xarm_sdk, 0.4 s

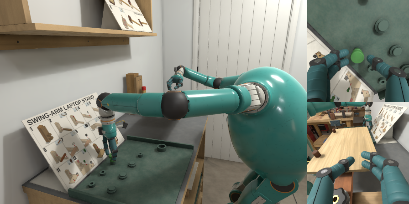R 526 -93 223, -18 92 -35, 98 19 -1, 14, tips 0 -16 145, 12 15 146, -12 15 147. L 521 513 58, -1 0 -100, -87 50 1, 38, tips 0 28 146, 12 -27 146, -12 -27 146. Base. Camera -31 1049 510, 51 -81 -29, -85 -52 -3
right.set_servo_cartesian([526.3, -92.6, 223.1, -178.6, -69.3, 99.5])
right.set_gripper_position(93)
right.move_thumb(0.0, -15.9, 145.1)
right.move_index(11.5, 14.8, 146.5)
right.move_middle(-11.5, 15.3, 146.9)
left.set_servo_cartesian([521.2, 513.3, 58.5, 179.4, -0.2, -119.7])
left.set_gripper_position(257)
left.move_thumb(0.0, 28.1, 145.6)
left.move_index(11.5, -27.3, 146.4)
left.move_middle(-11.5, -26.9, 146.4)
base.move(0.0, 0.0, 0.0)

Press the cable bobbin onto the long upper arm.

right.set_servo_cartesian([526.3, -92.7, 222.8, -178.5, -69.3, 99.5])
right.set_gripper_position(92)
right.move_thumb(0.0, -16.0, 145.6)
right.move_index(11.5, 15.4, 146.8)
right.move_middle(-11.5, 14.9, 146.6)
left.set_servo_cartesian([521.1, 513.0, 58.6, 179.5, -0.2, -119.7])
left.set_gripper_position(105)
left.move_thumb(0.0, 15.8, 145.8)
left.move_index(11.5, -15.9, 146.4)
left.move_middle(-11.5, -15.4, 146.4)
base.move(-0.1, 0.0, 0.0)
